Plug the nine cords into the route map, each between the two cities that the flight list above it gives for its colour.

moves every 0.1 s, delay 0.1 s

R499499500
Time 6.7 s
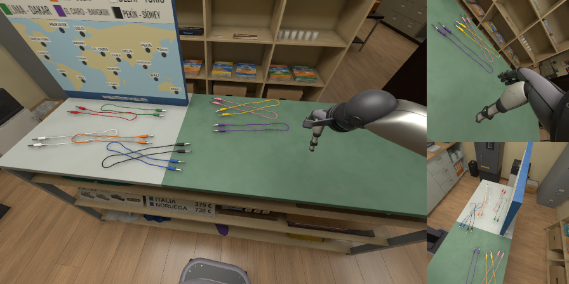C550 R574590335500600500518500598081t513490603i518589604m503590605r489590602e603539244 E511550

E510495
E536484
E567471
E591460
E596458
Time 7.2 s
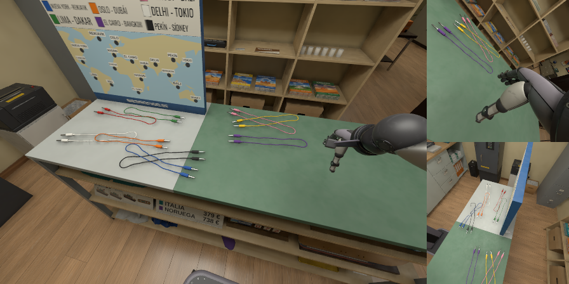C545 R590591321500600500534500594081t513490603i518589604m503590605r489590602e603540226 E520546

E579465
hold
hold
hold
hold
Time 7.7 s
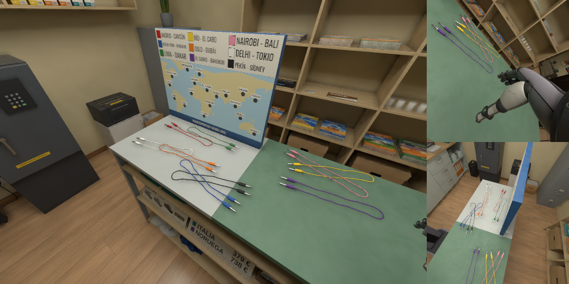C537 R614594286500600500562500578081t513490603i518589604m503590605r489590602e597543193 E539538

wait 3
E495501
E475507
E443514
E409523
E384529
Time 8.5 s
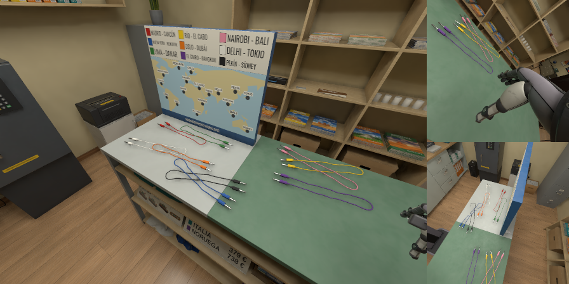C538 R612594292500600500559500581081t513490603i518589604m503590605r489590602e598543197 E536538

E375531
E383529
E408523
E444514
hold
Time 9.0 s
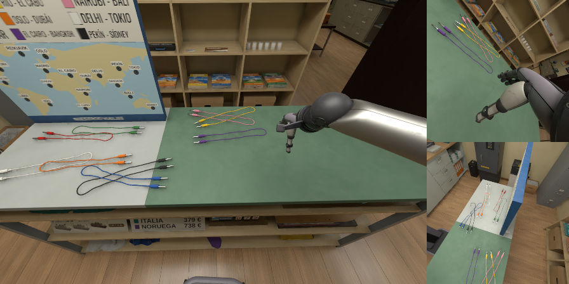C547 R553591346500600500499500600081t513490603i518589604m503590605r489590602e599540262 E500547

hold
hold
hold
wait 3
Ri499500500m500493500r500498500
Ri497500500m500474495r500479500
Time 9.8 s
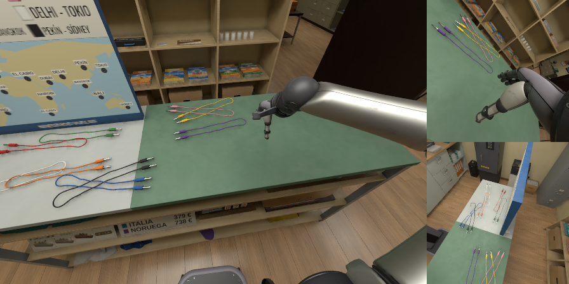C548 R542590351500600500490500600081t513490603i518589604m503589605r489590602e595539271 E494549

Ri496500500m501455478r501454487
Ri496500500m502457461r502450465
Rm501474463r502467454
Rm501491479r501489469
Rm501498492r501498486
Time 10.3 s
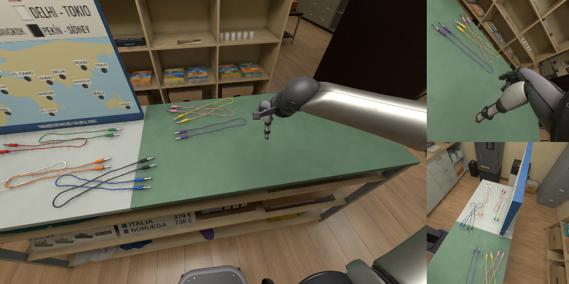C548 R542590351500600500490500600061t513490603i513588604m505537566r491534564e595539271 E494549

Rr500500496
R497500500500500501500t500504501i500495501m500500499
R491503503500501505500t500512501i500488501
R483507507500503510500t500512501i500488500r500500499
R471513513500504516500t500513500i500492499
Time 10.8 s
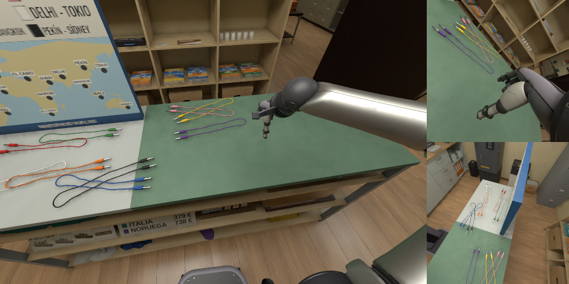C548 R541591351497600500490500600048t513497605i513578606m505536563r491534556e595539272 E494549

R462517518500505520500t500511500i500492499
R456521520500506521500t500512500i500488500
R455522520500505521500t500512500i500487500
R460521517501505518500t500510500i500493500
R467518514501503514500t500507500i500495500e487508521
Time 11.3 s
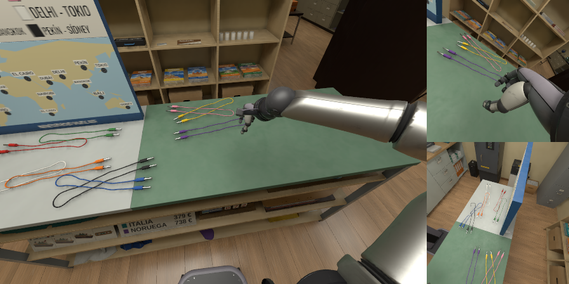C548 R526598358472596501498499600022t513514605i513562605m505536563r492534555e590540280 E494549

R479511508501502509500t500502499i500494499m500500499
R488506504500501505500t501514496i502481495m500500498r500500498
R495501501t500505499i500495499m500500499r500500499
Rt501514497i502490497m500500498r500500498
Rt499494502i498510503m500500501r500500501
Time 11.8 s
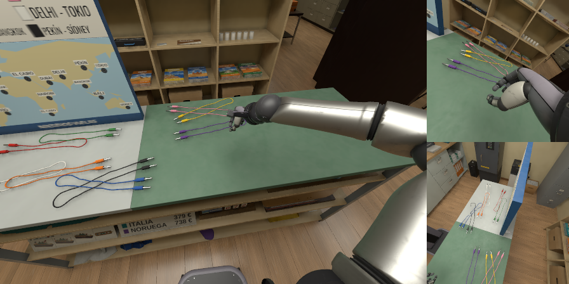C548 R519602361463593502500498600005t513526603i514550603m505536561r492534554e586542285 E494549

Ri499509502
Rm500500502
Rr500500501
R499499499
hold
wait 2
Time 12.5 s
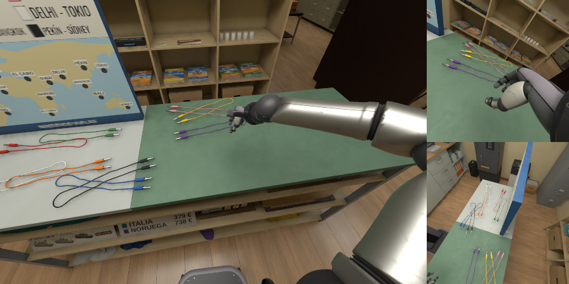C548 R519602361462593502500498600015t512520604i513559605m505536562r492534556e586542285 E494549

R499499499 B500501500
B501507501
B503518502
B504531504
B506543506
B507552507
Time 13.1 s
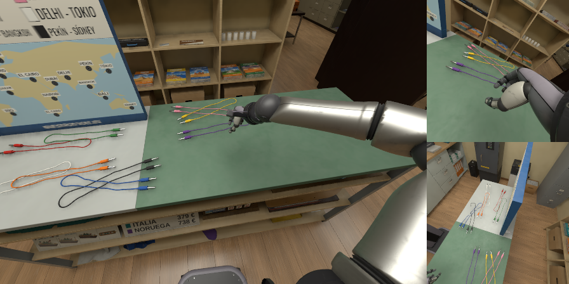C548 R518602361462593502500498600015t512520604i513559605m505536562r492534556e584542285 E494549

B508559507
B508563508
B508566509
B508565509
B508562508
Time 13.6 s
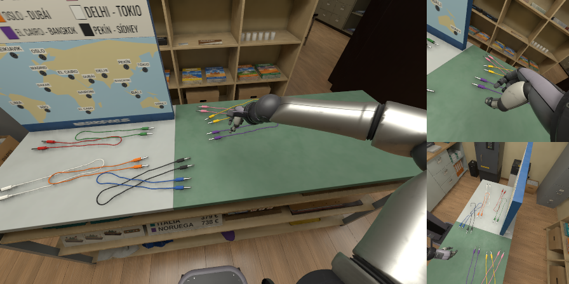C548 R519602361462593502500498600015t512520604i513559605m505536562r492534556e586542285 E494549

B508555507
B506547506
B505537505
B504526503
B502514502
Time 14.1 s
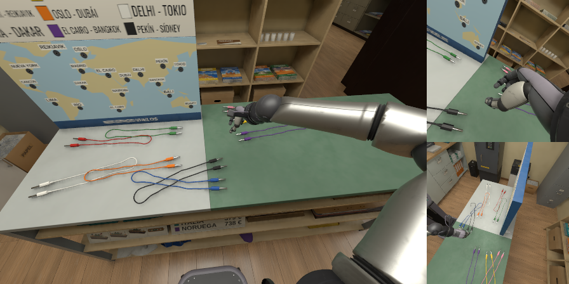C548 R519602361463593502500498600015t512520604i513559605m505536562r492534556e587542285 E494549

B501506501
B501508500
B503516500
B504525500
B506533500
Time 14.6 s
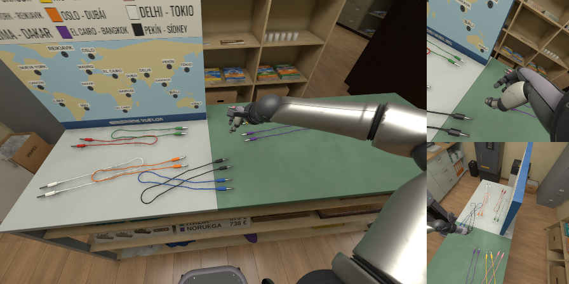C548 R518602361462592502500498600015t512520604i513559605m505536562r492534556e585542285 E494549

B507541500
B508548500
B509553499
B510558499
B511563500
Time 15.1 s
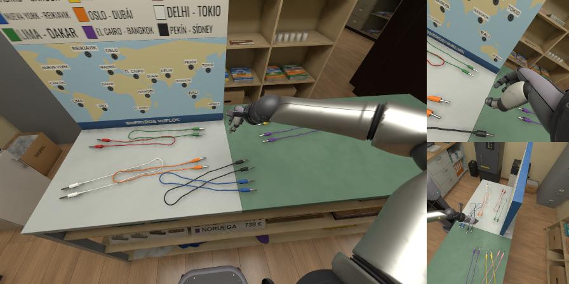C548 R518602361462593502500498600015t512520604i513559605m505536562r492534556e586542285 E494549

B511567500
B511570500
B512571500
B512571500
B512571500
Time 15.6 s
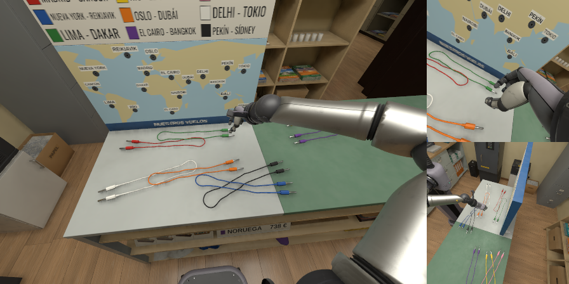C548 R519602361463593502500498600015t512520604i513559605m505536562r492534556e586542285 E494549

B511569500
B511566500
B511563500
B510559500
B509553500
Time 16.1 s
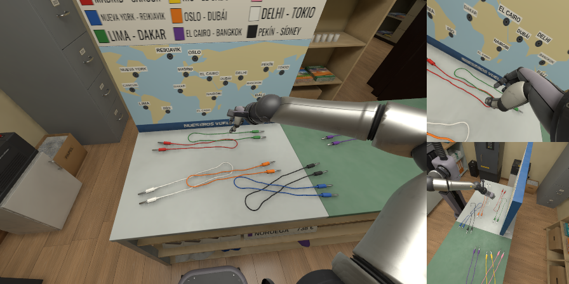C548 R519602361463593502500498600015t512520604i513559605m505536562r492534556e587542285 E494549

B508547500
B507540500
B506533500
B504525500
B503516500
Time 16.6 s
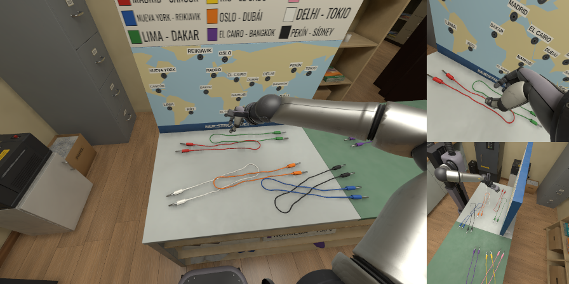C548 R519602361463593502500498600015t512520604i513559605m505536562r492534556e587542285 E494549

B501508500
hold
hold
hold
hold
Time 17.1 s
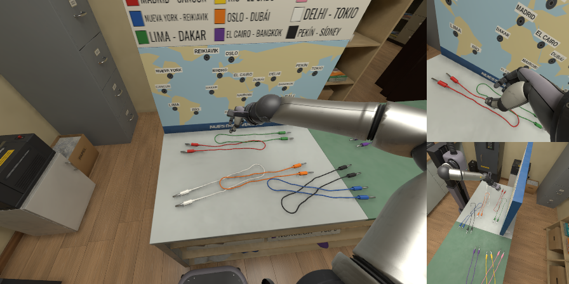C548 R519602361462593502500498600015t512520604i513559605m505536562r492534556e586542285 E494549

hold
R491503502500501504500
R483507506500503508500
R471514512500504513500
R461520515501505516500
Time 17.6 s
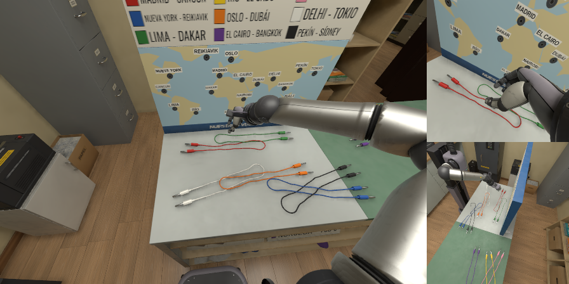C548 R517603362460591502501498600015t512520604i513559605m505536562r492534556e585542286 E494549

R455528517501505517500
R453534516501505517500
R456541515500505516500
R459546513500505515500
R467546510500504512500
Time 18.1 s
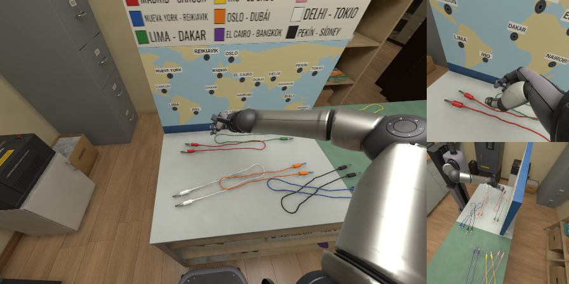C548 R501613368442581506508499600015t512520604i513559605m505536562r492534556e577550297 E494549

R474544507501504509500
R482537504501503506500
R488529501
R493518500
hold
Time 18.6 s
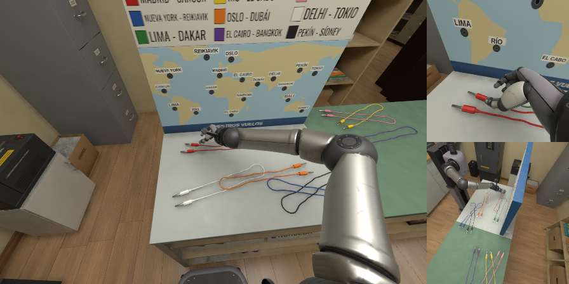C548 R490629372432573509513500599015t512520604i513559605m505536562r492534556e572569303 E494549

hold
hold
hold
hold
R493502502500498500500
R488505505
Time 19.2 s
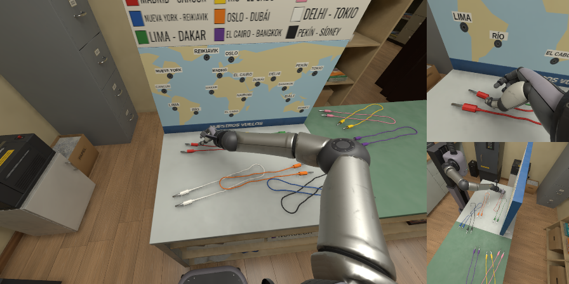C548 R490632372432573509513500599015t512520604i513559605m505536562r492534556e572571304 E494549

R483511507500497501500
R483515507
R486518506500498501500
R491520504t500502500i499498500
R495519502t501505499i500497499
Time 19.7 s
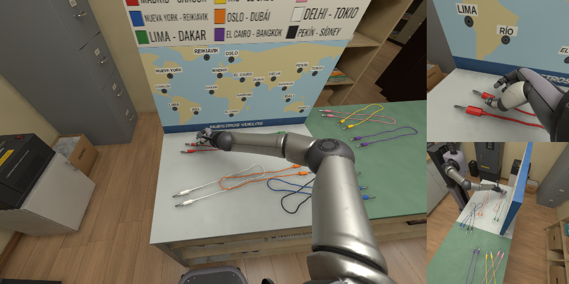C548 R485636374431572507510500599015t512520604i513559605m505536562r492534556e567575306 E494549

R498516500t500502500i500498500
R499511499t501505499i501496499m500500499
Rt501509498i501492498m500500498r500500498
Rt500501500i500499500m500501500r500500499
Rt500504499i500497500m500500499r500500499
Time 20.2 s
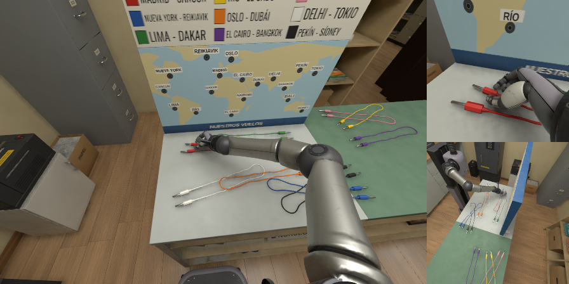C548 R484642375431572506509500600006t513526604i513553604m505536561r492534555e565580306 E494549

Rt500508498i501492498m500500497r500500498
Rt501512496i502488496m500500497
Rt501512496m500500497r500500498
Ri501489497m500500497r500500498
Rr500500498
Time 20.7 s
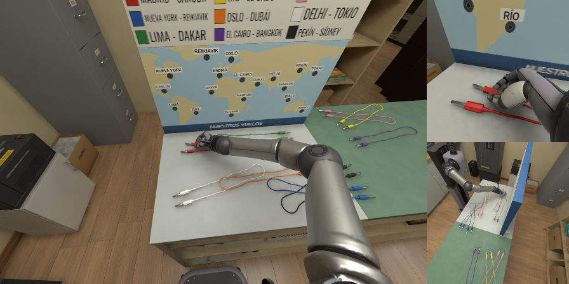C548 R483642375431572506510500600003t513529603i514551604m505537558r492534552e565580306 E494549

Rm500500497r500500498
Rt501512496i502488496r500500498
hold
R499499499m500501498r500501498
R499494499
R499487499
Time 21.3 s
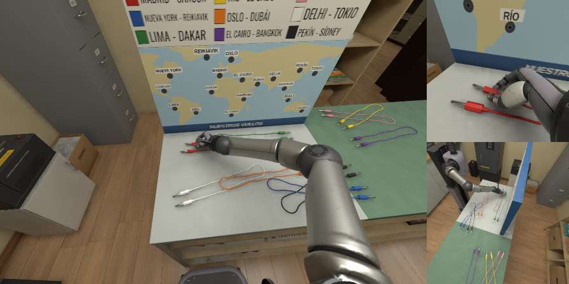C548 R484642375431572506510500600003t513529603i513551605m506537554r492534549e565580306 E494549

R499476498
R500465494500501499500r500501499
R504455485499508499500e516469494
R508448476498516500500
R512445472496524500500
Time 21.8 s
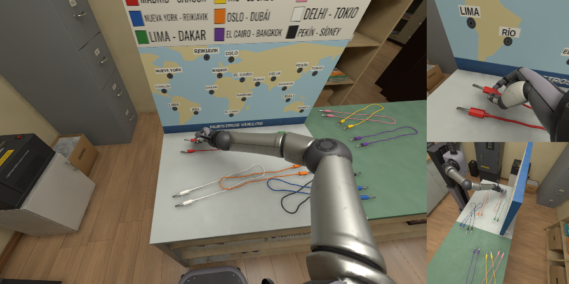C548 R484633374431572508512500599003t513529603i513551605m506538553r491536547e567573306 E494549

R515443474495529500500
R517442480495533499500
R519442485495534498500
R521442489496535498500
R522443492496535497500
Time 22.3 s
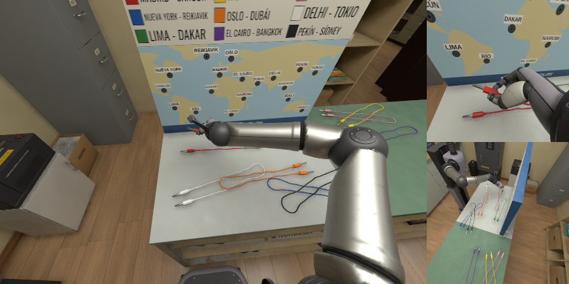C548 R490611366438573528547506588003t513529603i513551605m506538553r491536547e572560302 E494549

R524444495498535497500
R524444499500535496500
R524446503502535496500e479473500
R524448508503536496500e475477502
R523452515504536497500
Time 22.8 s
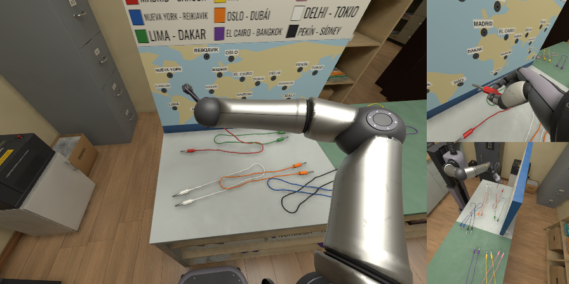C548 R501589366460576551582505557003t513529603i513551605m506538553r491536547e567548301 E494549

R521457522505535498500
R516466529505531498500
R511475533505526498500
R505486532503517499500
R502494528502510499500
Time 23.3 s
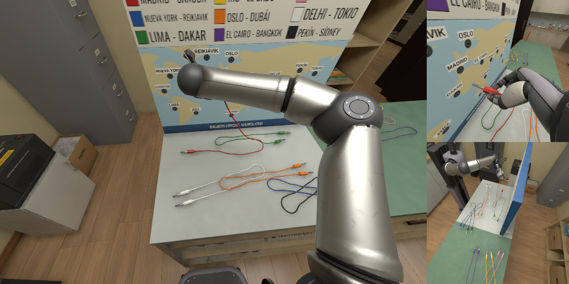C548 R510574375489574567599500516003t513529603i513551605m506538553r491536547e554543303 E494549

R500498518
hold
R499499503501500500500
hold
hold
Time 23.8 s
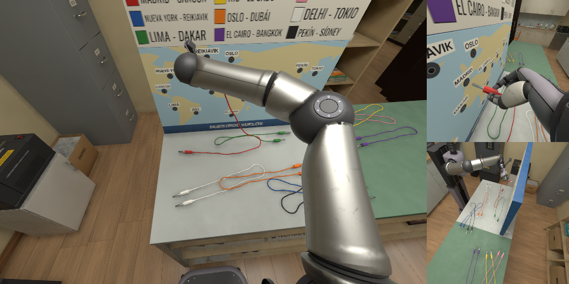C548 R510573383495573569600500507003t513529603i513551605m506538553r491536547e547544304 E494549

hold
hold
hold
hold
hold
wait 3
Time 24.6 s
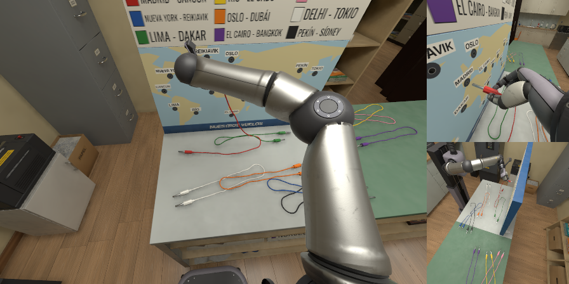C548 R510573383495572569600500508003t513529603i513551605m506538553r491536547e547544304 E494549

R499500501499501500500
R499501504499502500500
R499501506
R499501507499502500500
R499500507
R499499507
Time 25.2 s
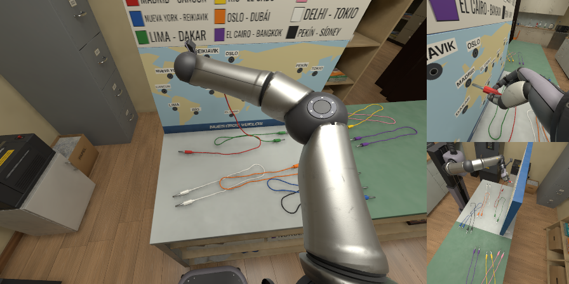C548 R510574385496573568600500506003t513529603i513551605m506538553r491536547e545545305 E494549

R499499506
R498499505e495506502
R498499504
R499499503
R499499502
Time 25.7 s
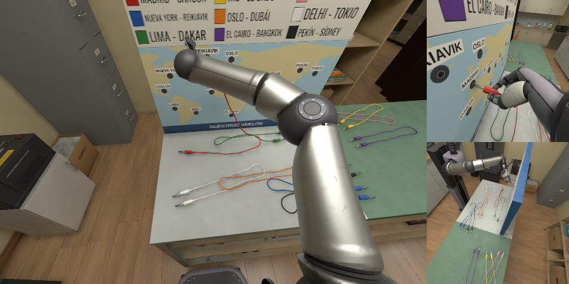C548 R510574387497574568600500505003t513529603i513551605m506538553r491536547e543546306 E494549

hold
hold
hold
hold
hold
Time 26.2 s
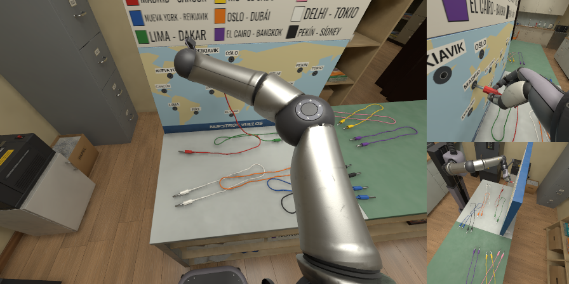C548 R510573388497573568600500505003t513529603i513551605m506538553r491536547e542547306 E494549

R499497500t502515495i503484494
R499496501t503522491i504477489
Rt503523490
R499497500i504476488
R499498502t503523490
